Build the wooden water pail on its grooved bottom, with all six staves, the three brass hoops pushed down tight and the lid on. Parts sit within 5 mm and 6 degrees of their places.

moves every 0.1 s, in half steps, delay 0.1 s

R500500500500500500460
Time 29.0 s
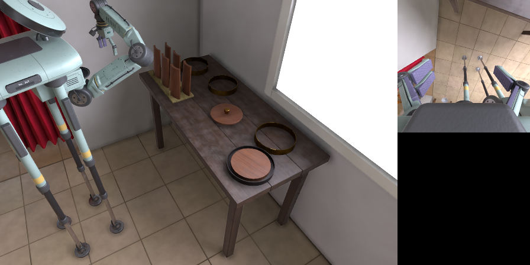C542 R378683622500600500570500428120e435657562

R492502501500492500460
R477504504500478500460
R458510507502460502460
R443514510502444502460
R433516512502434502460
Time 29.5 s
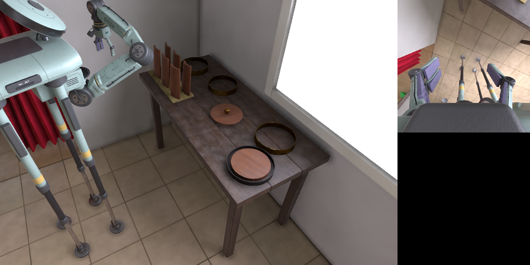C542 R372685623499600501582501443094e435659567

R428516513501428504460
R428516513501430504460
R426516513501428504465
R426516513499430504500e464514573
R429516511499430504500e464494552
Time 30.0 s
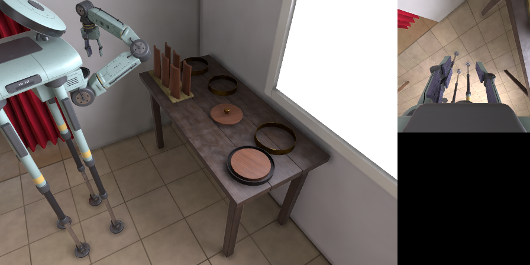C542 R354689626496600500600504503048e430665587

R429514511499430504500e460496554
R429514511499430504500e456512565
R426516513497428506500e448526576
R429516511497430504500e449508560
R429516511499430504500e447496547
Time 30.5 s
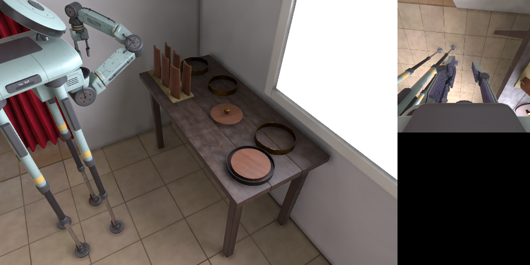C542 R335693630494600495579508561036e418667604

R429516511499430504500e442502550
R439514509497440504500
R456510508498456502500
R475506506500474502500
hold
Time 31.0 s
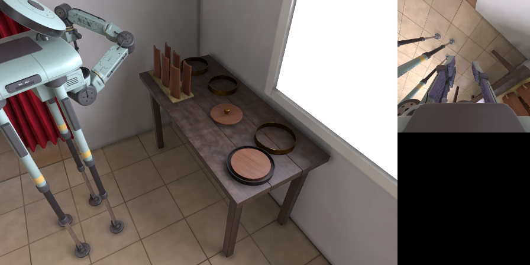C542 R320696632497599490540510591036e404669617

hold
hold
hold
B503500497
B510500490
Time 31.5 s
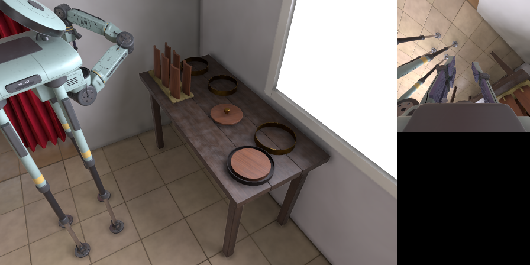C542 R320696632496599490537510592036e403670618

B520500480
R502500500500500500500 B531500470
B541499460
R502500500 B550499451
B557498444
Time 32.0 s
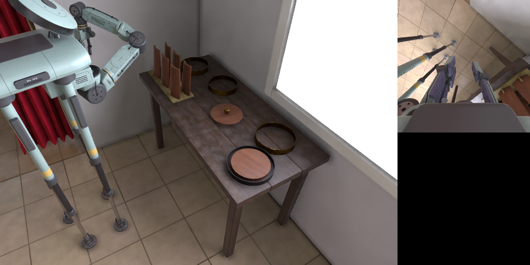C542 R342696641496600491546510588036e420669618

B563498438
B568497434
B572497429
B571496429
B572496428
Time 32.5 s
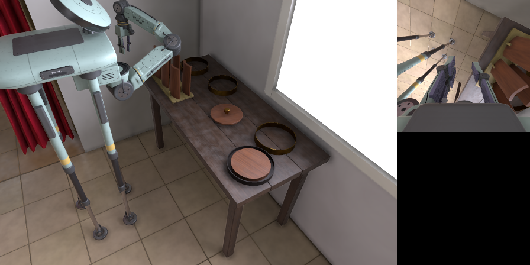C542 R399696653493599492565510575036e467669613

B570496430
B568497433
B562498438
B556498445
B549499451
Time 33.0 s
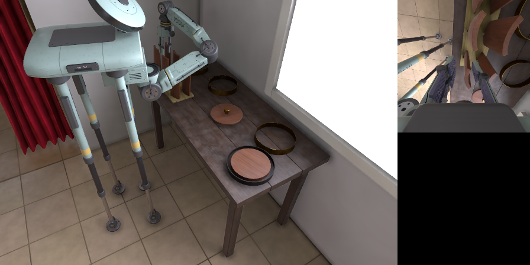C542 R458696650491599494581510558036e516670596

B540499461
B531500469
B520500481
B509500491
hold
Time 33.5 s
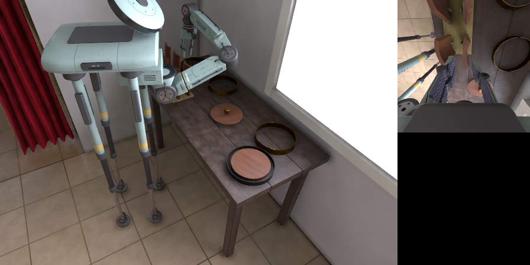C542 R486696644491599495587510548036e541670581

hold
hold
hold
hold
hold
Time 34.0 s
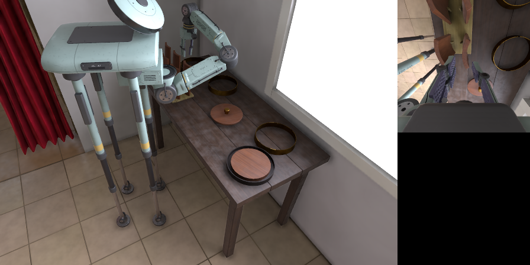C542 R485696644491599495587510548036e541669581

R498518500e500492488
R496538501500502500500e500484480
R496546501500504500500e503494482
R496540501e505506493
R498526500
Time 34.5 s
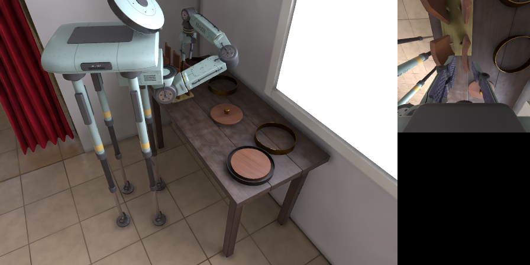C542 R485703645491599495588510547036e541668578

hold
R500500500
hold
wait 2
R498516500500498500500
R496532499
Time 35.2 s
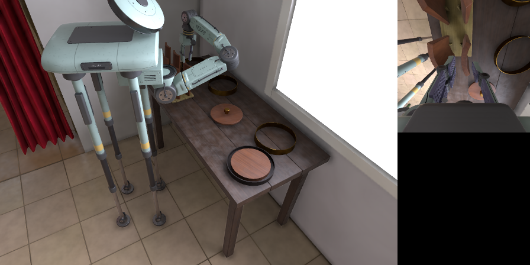C542 R485705645491599495588510547036e542669578

R494544499500498500500
R496546499500498500500
R496544497
R498534498
R498520498
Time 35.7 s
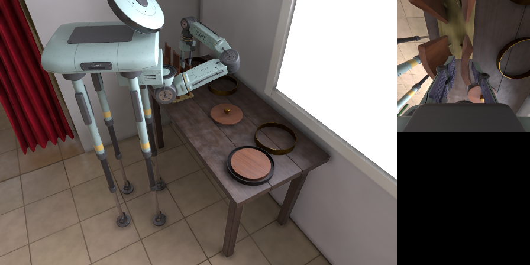C542 R484715644491599495587510548036e544674578

hold
hold
R500500500500500500464
hold
hold
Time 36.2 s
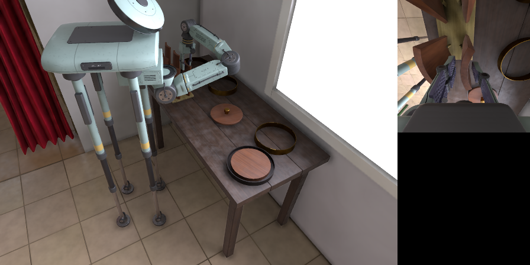C542 R483718644491599495587510548035e544676578

hold
hold
hold
hold
hold
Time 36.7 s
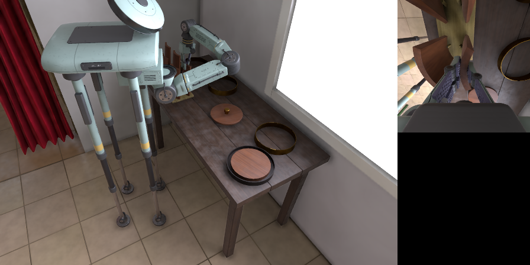C542 R483718644491599495587510548013e544676578

hold
hold
hold
hold
R500478500
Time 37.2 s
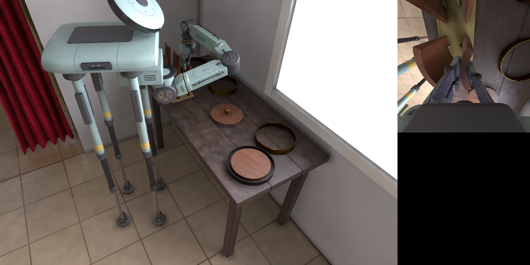C542 R483718644491599495587510548013e544676578

R500454500e492472499
R500428500e486458499
R505416495
R524418480500496500500
R546436460500492500500
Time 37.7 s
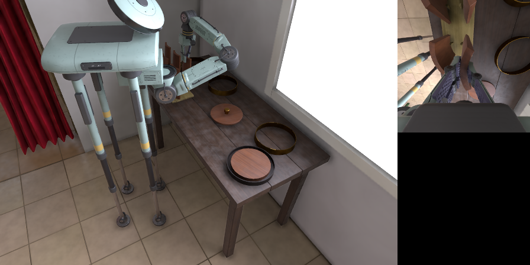C542 R484703643491599495587510548013e542669578

R568464441500490500500e517504428
R580486429500488500500e516498399
R586498420498486500500e508488379
R582500417498486500500e502492378
R576500416498486500500e493496381
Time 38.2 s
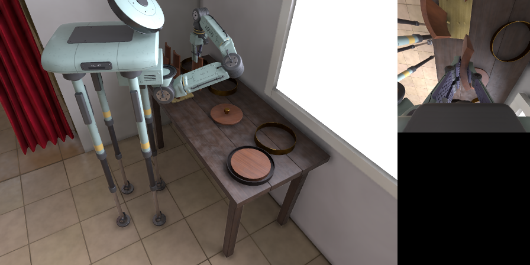C542 R503697627491599495581510557013e545668557

R571500413500486500500e485498383
R568500405500486498500e472492375
R562498404498486498500e463488379
R553498400498486500500e456492384
R545500398498486500500e447494389
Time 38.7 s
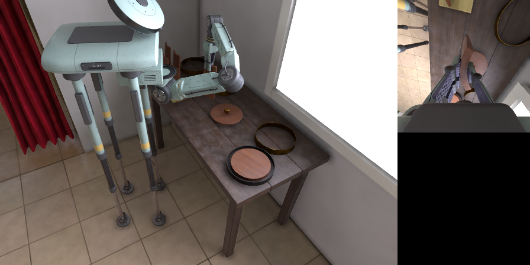C542 R520697604493600494574510567013e540667526

R542502392498486500500e435494387
R540502393498488500500e431498396
R538502391498488500500e421496400
R536506393500486500500e413494409
R536508393498486500500e407492416
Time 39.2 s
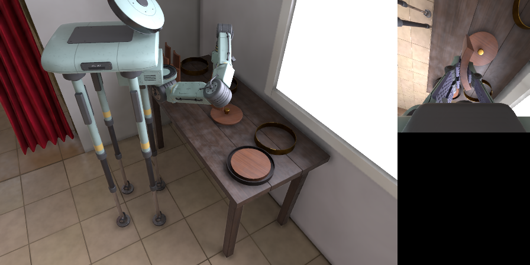C542 R530698576493600493566510575013e524666498

R536508393498486500500e413500429
R536508393498488500500e409496439
R536510391500486500500e404490446
R534512392500486500500e408486457
R532512392498486500500e421498465
